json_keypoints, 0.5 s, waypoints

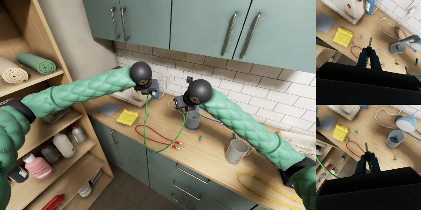R 695 -48 325, 55 23 -80, 38 -93 -1, 15. L 762 123 358, 60 -2 -80, -3 -100 0, 13. Base. Head 6 38. Camera 152 10 754, 78 8 -62, 10 -99 0
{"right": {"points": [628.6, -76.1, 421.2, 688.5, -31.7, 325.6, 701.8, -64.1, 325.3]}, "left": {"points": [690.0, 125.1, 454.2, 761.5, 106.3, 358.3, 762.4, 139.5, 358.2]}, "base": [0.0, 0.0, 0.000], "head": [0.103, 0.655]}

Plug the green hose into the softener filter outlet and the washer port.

{"right": {"points": [627.7, -75.9, 420.9, 690.5, -38.4, 325.2, 698.1, -57.0, 325.1]}, "left": {"points": [688.4, 124.5, 454.8, 760.1, 112.4, 358.7, 760.6, 132.4, 358.7]}, "head": [0.101, 0.655]}
